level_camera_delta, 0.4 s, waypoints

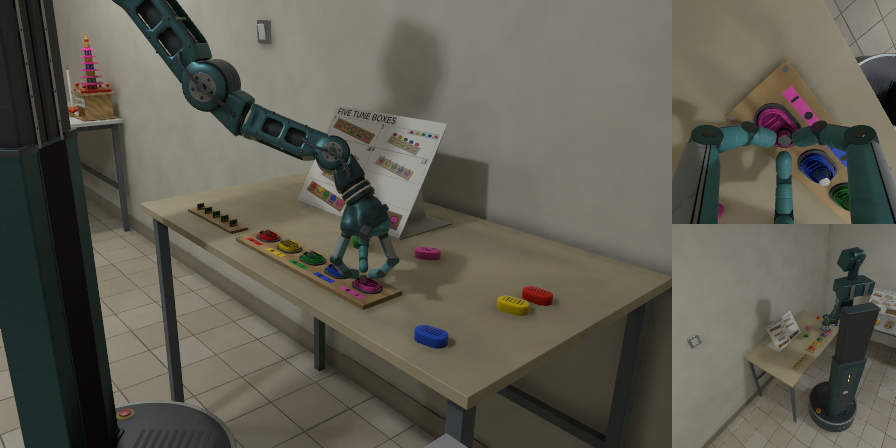R 55 466 1051, 0 100 -2, -85 1 52, 21, tips 0 -19 136, 17 10 136, -17 10 136. Base. Camera 495, 0 32 95, 100 0 0

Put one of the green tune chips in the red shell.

R496471510500502501500t500500500i500500500m500500500 B500500500
